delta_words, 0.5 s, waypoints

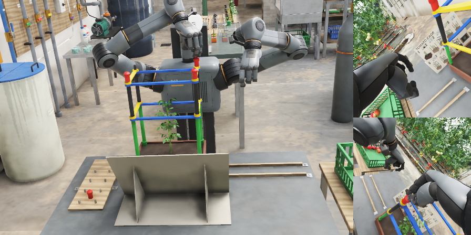R 46 396 1503, 8 99 -8, 45 -11 -89, 0, tips 17 43 122, 24 53 125, 6 50 124, -13 41 60. L 228 509 1406, 1 100 0, 27 0 96, 14, tips 17 -25 107, 26 -68 109, 6 -43 75, -13 -40 67. Base. Camera 910, -3 40 91, 100 8 0

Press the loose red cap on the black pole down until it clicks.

R right 1 down 20 near 3 tipaway 0 open 1t504526488i499482493m500485493r500502498 L down 1 near 1 tipaway 0 open 1t500500500i500500500m500500499r500500500 B500500500
